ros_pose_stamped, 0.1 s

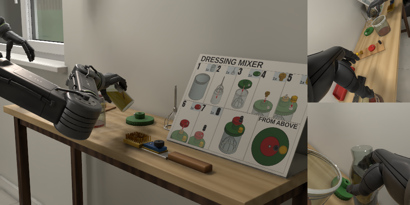R 588 -113 122, 59 20 -78, 77 16 62, 38, tips 14 8 104, 16 58 104, 3 60 105, -11 62 102, -24 59 92. L 447 319 212, 6 -7 -100, -71 70 -9, 77, tips 13 5 104, 18 -84 106, 3 -84 105, -11 -84 102, -23 -81 89. Base. Camera -256 -1255 394, 65 73 -21, 74 -67 1
right_pose: {position: {x: 0.5884, y: -0.1134, z: 0.1219}, orientation: {x: 0.584, y: 0.742, z: 0.277, w: 0.177}}
right_gripper: {position: 0.0382}
right_thumb: {thumb_x: 0.0138, thumb_y: 0.0079, thumb_z: 0.1039}
right_index: {index_x: 0.0161, index_y: 0.0575, index_z: 0.1044}
right_middle: {middle_x: 0.0033, middle_y: 0.0599, middle_z: 0.1053}
right_ring: {ring_x: -0.0109, ring_y: 0.0619, ring_z: 0.1020}
right_little: {little_x: -0.0239, little_y: 0.0587, little_z: 0.0915}
left_pose: {position: {x: 0.4472, y: 0.3194, z: 0.2121}, orientation: {x: -0.383, y: 0.923, z: -0.043, w: 0.013}}
left_gripper: {position: 0.0768}
left_thumb: {thumb_x: 0.0127, thumb_y: 0.0055, thumb_z: 0.1041}
left_index: {index_x: 0.0178, index_y: -0.0838, index_z: 0.1056}
left_middle: {middle_x: 0.0030, middle_y: -0.0840, middle_z: 0.1050}
left_ring: {ring_x: -0.0109, ring_y: -0.0843, ring_z: 0.1021}
left_little: {little_x: -0.0226, little_y: -0.0813, little_z: 0.0891}
base: {forward: 0.0000, left: 0.0000, turn_left: 0.000}

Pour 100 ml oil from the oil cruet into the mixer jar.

right_pose: {position: {x: 0.5872, y: -0.1114, z: 0.1255}, orientation: {x: 0.563, y: 0.751, z: 0.251, w: 0.237}}
right_gripper: {position: 0.0230}
right_thumb: {thumb_x: 0.0118, thumb_y: 0.0489, thumb_z: 0.0919}
right_index: {index_x: 0.0164, index_y: 0.0363, index_z: 0.0974}
right_middle: {middle_x: 0.0041, middle_y: 0.0450, middle_z: 0.1001}
right_ring: {ring_x: -0.0100, ring_y: 0.0546, ring_z: 0.1003}
right_little: {little_x: -0.0209, little_y: 0.0559, little_z: 0.0910}
left_pose: {position: {x: 0.4471, y: 0.3194, z: 0.2122}, orientation: {x: -0.383, y: 0.923, z: -0.043, w: 0.014}}
left_gripper: {position: 0.0772}
left_index: {index_x: 0.0177, index_y: -0.0838, index_z: 0.1056}
left_middle: {middle_x: 0.0030, middle_y: -0.0837, middle_z: 0.1059}
left_ring: {ring_x: -0.0108, ring_y: -0.0846, ring_z: 0.1020}
left_little: {little_x: -0.0233, little_y: -0.0841, little_z: 0.0875}
base: {forward: 0.0001, left: 0.0000, turn_left: -0.001}
